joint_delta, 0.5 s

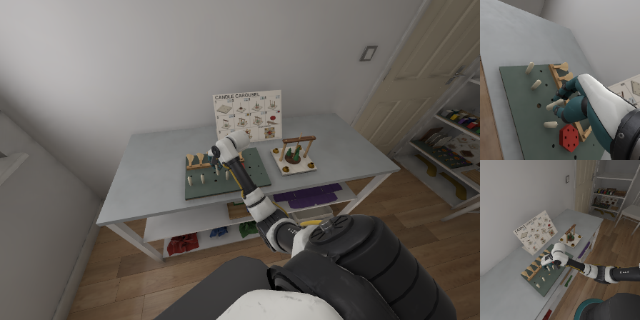R joints 22 13 102 23 -86 -11, 534 -267 115, 0 0 -100, 96 29 0, 6, tips 15 37 123, 24 58 125, 7 57 125, -10 40 61, -21 39 55. Torso joints 361. Base. Head -36 45. Camera 72 -51 683, 56 -42 -72, -59 -81 2

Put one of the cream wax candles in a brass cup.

R454660582435458868494t501509497i499494498m500495498r500501496l500501497 B500500500
